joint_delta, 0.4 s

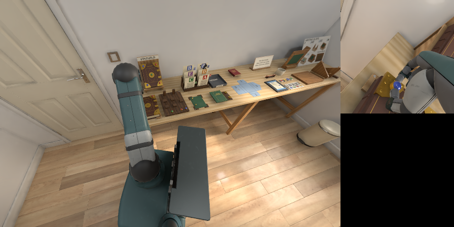R joints 67 45 97 0 0, 317 -578 61, 1 -2 -100, 38 -92 2, 7, tips 17 31 107, 18 61 109, 7 45 63. Torso joints 679. Base. Head -82 52. Camera -49 99 774, 9 -61 -79, -99 -14 0

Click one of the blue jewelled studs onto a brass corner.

R500507499495500493t503522487i505477484m500500500 B500500500 E501500
